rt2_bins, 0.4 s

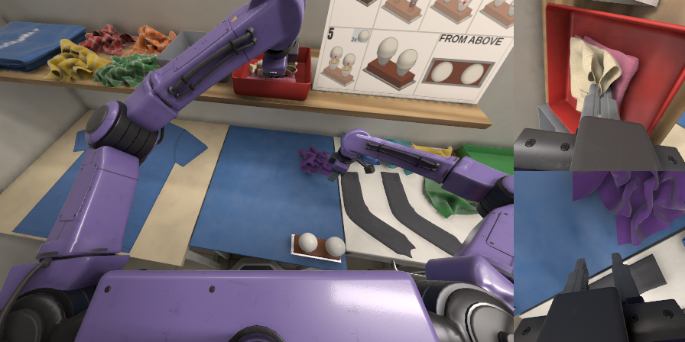R 501 -327 68, 0 0 -100, 86 -52 0, 34. L 600 -51 457, 67 -10 -73, -72 11 -68, 5. Base. Head 0 57. Camera 120 0 695, 54 0 -84, 0 -100 0

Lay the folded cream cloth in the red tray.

0 128 128 128 128 128 128 163 132 127 132 128 128 128 173 128 128 128 128 128
